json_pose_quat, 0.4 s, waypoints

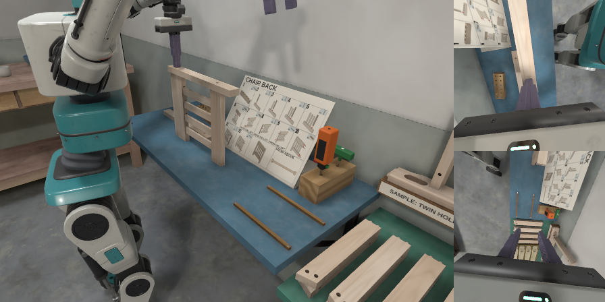R 446 -351 541, 17 -14 -98, 96 23 14, 48. L 352 208 317, 0 0 -100, -96 -26 0, 0. Base. Camera 97 -910 563, 34 81 -49, 92 -38 1
{"right": {"position": [0.446, -0.351, 0.541], "rotation": [0.110, 0.620, 0.777, 0.000], "gripper": 0.048}, "left": {"position": [0.352, 0.208, 0.317], "rotation": [0.001, -0.795, 0.606, -0.001], "gripper": 0.000}, "base": [0.000, 0.000, 0.000]}

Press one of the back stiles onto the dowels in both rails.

{"right": {"position": [0.447, -0.350, 0.540], "rotation": [0.114, 0.620, 0.776, -0.001]}, "left": {"position": [0.352, 0.208, 0.297], "rotation": [0.001, -0.795, 0.606, 0.005]}}
